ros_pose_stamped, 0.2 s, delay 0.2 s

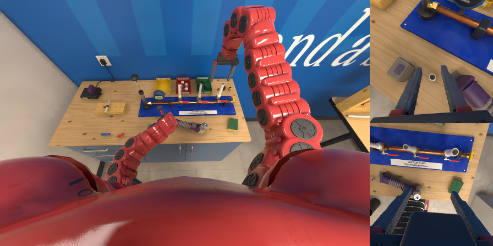R 682 -208 1217, 0 0 -100, 0 -100 0, 80. L 580 149 954, 48 35 -81, 59 -81 0, 38. Camera 151 -2 1683, 49 -1 -87, -3 -100 0
right_pose: {position: {x: 0.6817, y: -0.2083, z: 1.2173}, orientation: {x: -1.000, y: 0.000, z: 0.001, w: 0.001}}
right_gripper: {position: 0.0800}
left_pose: {position: {x: 0.5800, y: 0.1490, z: 0.9545}, orientation: {x: -0.903, y: -0.296, z: -0.296, w: 0.096}}
left_gripper: {position: 0.0376}

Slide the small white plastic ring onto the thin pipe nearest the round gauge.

right_pose: {position: {x: 0.6819, y: -0.2083, z: 1.2170}, orientation: {x: -1.000, y: 0.000, z: 0.000, w: 0.000}}
left_pose: {position: {x: 0.5781, y: 0.1489, z: 0.9424}, orientation: {x: -0.906, y: -0.291, z: -0.292, w: 0.097}}
